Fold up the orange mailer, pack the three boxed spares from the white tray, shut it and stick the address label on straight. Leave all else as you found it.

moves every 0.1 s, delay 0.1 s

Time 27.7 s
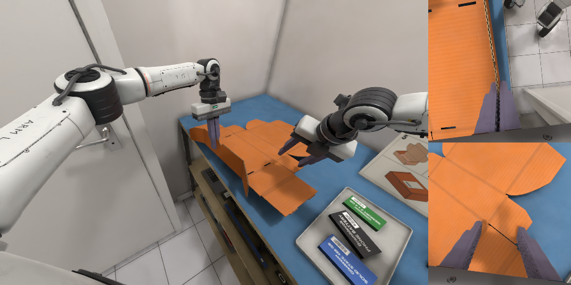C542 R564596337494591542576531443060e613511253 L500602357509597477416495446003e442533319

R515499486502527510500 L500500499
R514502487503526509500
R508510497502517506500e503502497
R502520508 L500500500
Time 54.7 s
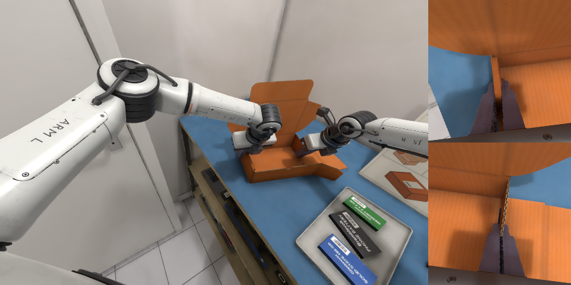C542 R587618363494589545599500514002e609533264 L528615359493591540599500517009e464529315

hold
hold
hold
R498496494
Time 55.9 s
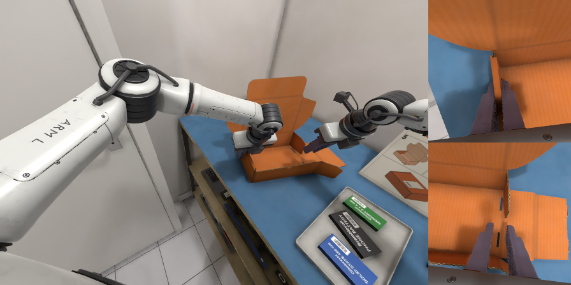C542 R588602354494590543599500514022e615522256 L528615359492591540598500518008e464529314

R485494491501499503478
R468488481502499506500
R463487478502500507500
R462491478501500507500
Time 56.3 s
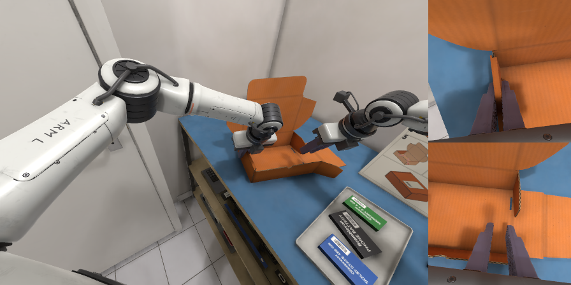C542 R577598348487588546599506515022e617520251 L528615359492591540598500519008e464529314

R461494478501499507500
R461496478501499508500
R460497480502499509500
R459498483503500510500e501498498
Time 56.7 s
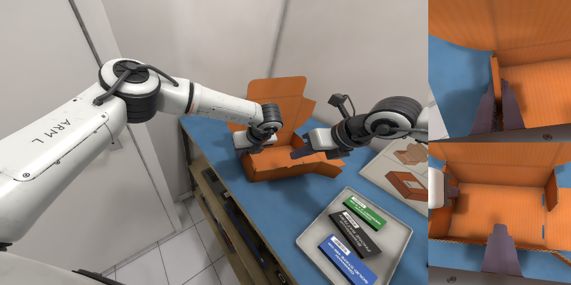C542 R560596338477585548597518516000e619519248 L528615359492591540598500519008e464529314

R457498488503500512500
R456497494504500513500
R457494502505502516500
R461493508506503517500
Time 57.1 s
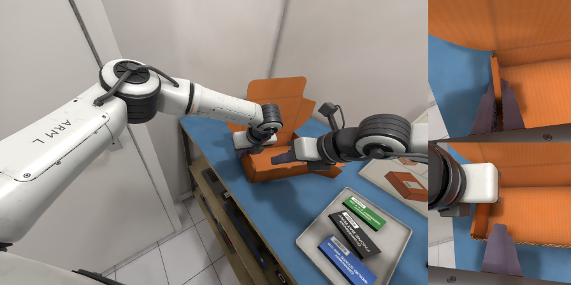C542 R540595335461575554592536516000e619521250 L528616359492591540598500519008e464529314

R476504506504501511500e498514507
R490515501e498512506
R494519499e498511506
R500517501e499510504
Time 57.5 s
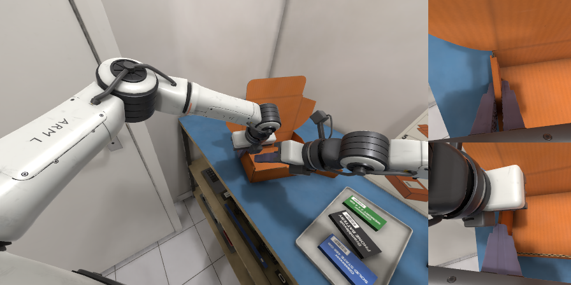C542 R534598337455569557588544517000e618527253 L528615359492591540598500519008e464529314

R501515500e500509502
R501519499e498510504 L500500499499500500500
R502523499
R502526499497501498500
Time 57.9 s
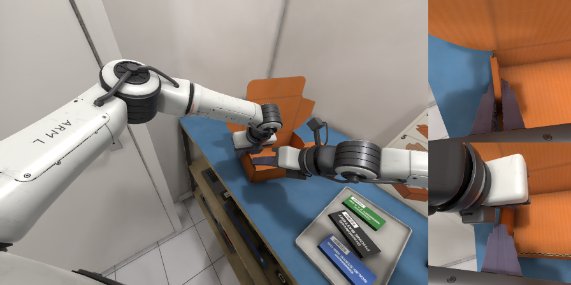C542 R533599338453566558587545519000e619529253 L528615360492591541598500519008e464529315

R502527499
hold
hold
L501502499499500500509
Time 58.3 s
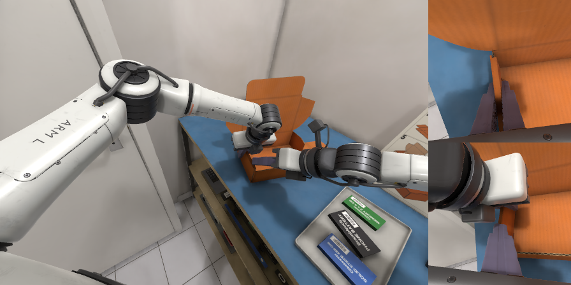C542 R533599338453565559587546519000e619530253 L528615360493591541598500519008e464529315

L501505499
R502527500 L501507499
L501508500
hold
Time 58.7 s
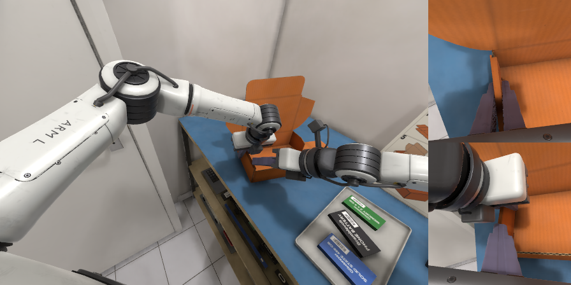C542 R533599338453565559587546519000e619531253 L528616360493591541598499519010e464530316

hold
hold
R501530500
R501533499
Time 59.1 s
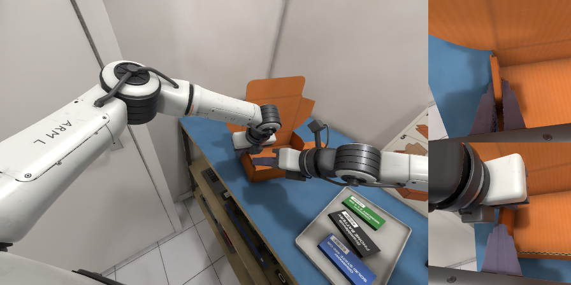C542 R533599338453565560587546519000e619531253 L528616360493591541598499519010e464530316

R501534499
hold
L501506500
hold
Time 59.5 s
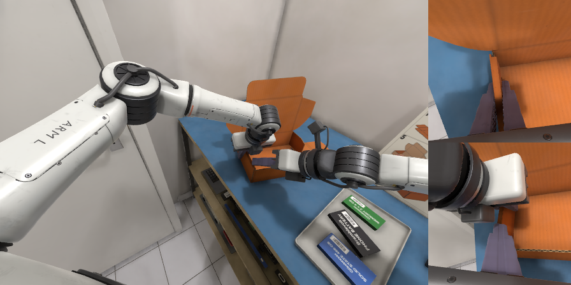C542 R533600338453564560587546519000e620532253 L528616360493591541598499519010e464530316

R502529500494500496518 L501505500499500501490
R503512500e495489506 L501504500
R505493499494501495500e494476503 L500503500
R508481497494502494500 L492502503499502500500
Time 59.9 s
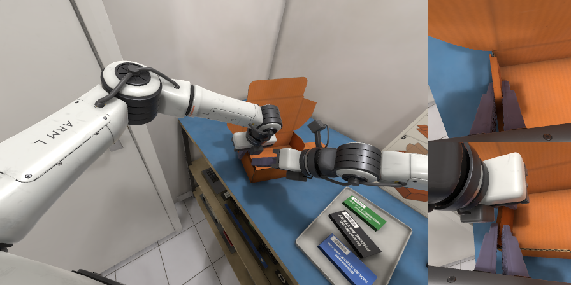C542 R534599337455569557588544517018e618527252 L528616359492591540598500519009e464529314

R511478492494502493500 L484502506499505500500
R513491488492503491500 L477502508500507500500
R513502487491504491500 L474502508500508500500e472493506
R510506486492505493500 L473502509499508500500e470492504
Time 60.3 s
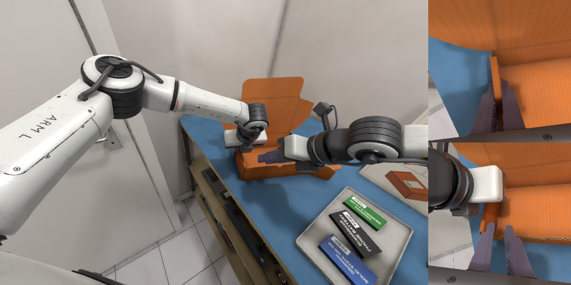C542 R540594332466579550593535508018e617517251 L519616362496591541600500509009e454527317

R508506485493506494500 L473502510499509500500
R509506483493507494500 L473502509500508500500
R510506483494507495500 L474502509500507500500
R514506481494505496500e500491495 L478502508500507500500
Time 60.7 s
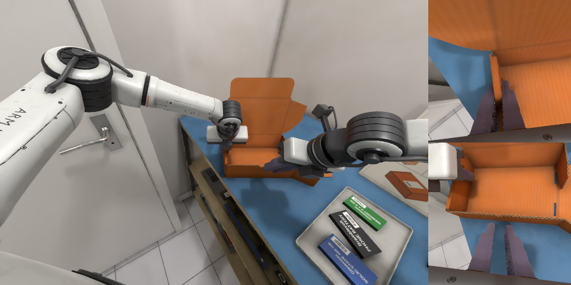C542 R544596325478587545596527495018e615514251 L508616366502591541600500496009e440525318

R520505481494504496500e505494490 L483502506500506500500
R531506481494502496500e513501481 L490502504
R541506481494500496500e518505473
R544506481494499497500e518506470
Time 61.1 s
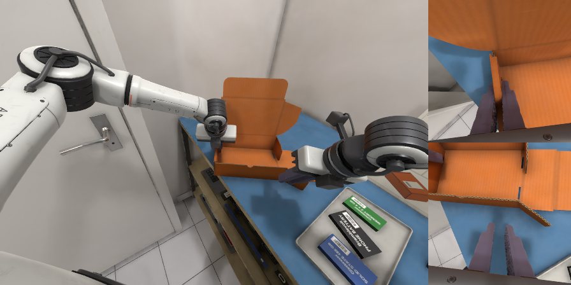C542 R559599315485592537597520490018e620513243 L503616368504591541600500490009e435525318

R541505482494499497500
R525503489 L500502500500500500500
hold
R500501500499500499500
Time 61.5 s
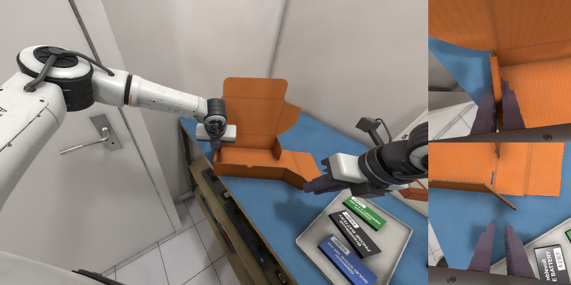C542 R568599311486593533598518490018e625516235 L503616368504591541600500490009e435525318

hold
R499503502
R496517506
R494531510
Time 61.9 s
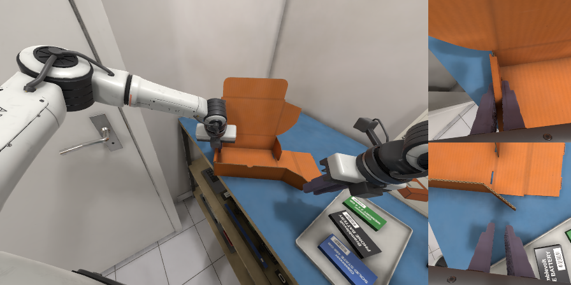C542 R567603312487594532598517490018e624516237 L503616368504591541600500490009e435525318

R494533511
R498527512e498519515
R515515522
R530504532
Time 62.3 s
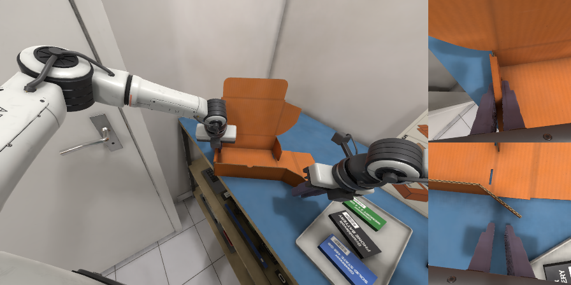C542 R569614319487594532598517490018e623523244 L503616368504591541600500490009e435525318

R526498536499499500500
R514498536498499500500
R503499534497499500500
R495498533497500499500
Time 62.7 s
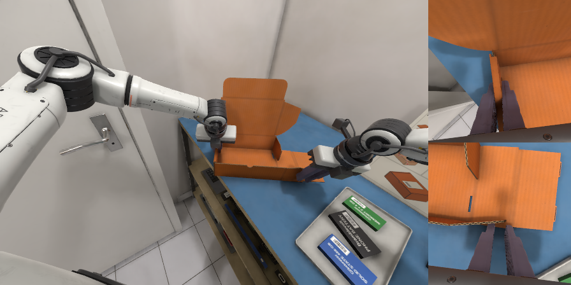C542 R576614334486595528598517491018e618526252 L503616368504591541600500491009e435525318

R485498530496500498500
R476499527496499498500
R472499520496500498500
R471500512496500498500
